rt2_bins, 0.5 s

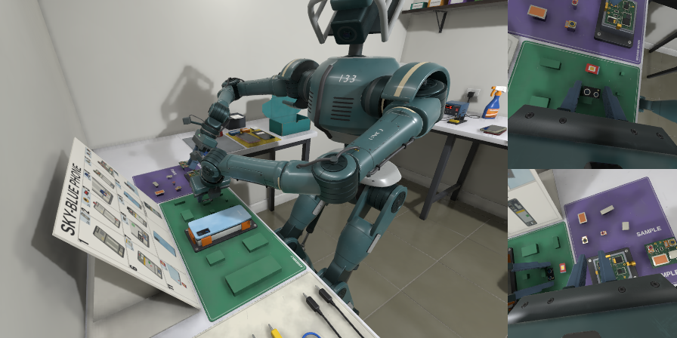R 493 -263 84, 57 -4 -82, -6 -100 0, 22. L 494 -131 19, -1 -58 -82, -100 0 1, 40. Base. Camera 696 536 454, -45 -77 -45, -86 51 -2

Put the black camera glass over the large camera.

0 128 128 128 128 128 128 204 128 128 125 128 128 128 163 128 128 128
